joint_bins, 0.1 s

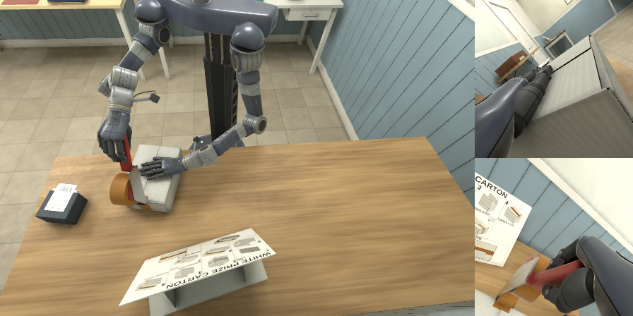R joints 10 68 -50 90 24 -79 34, 613 17 1124, 36 10 -93, 88 29 38, 16, tips 15 31 124, 21 62 127, 4 62 126, -13 53 122, -27 55 110. L joints 48 21 -65 87 69 -49 -57, 510 24 846, 25 -41 -88, -49 73 -48, 30, tips 52 -105 74, 27 -146 94, 4 -154 101, -18 -145 97, -40 -124 84. Torso joints 591. Base. Camera 841 490 1745, -51 -20 -84, -41 91 3

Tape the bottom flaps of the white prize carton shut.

137 112 121 149 112 135 133 4 128 128 128 128 128 128 128 128 128 128 128 128 128 128 128 128 128 128 128 128 128 128 80 128 128 128 128 128 128 128 128 128 128 128 128 128 128 128 128 128 128 128
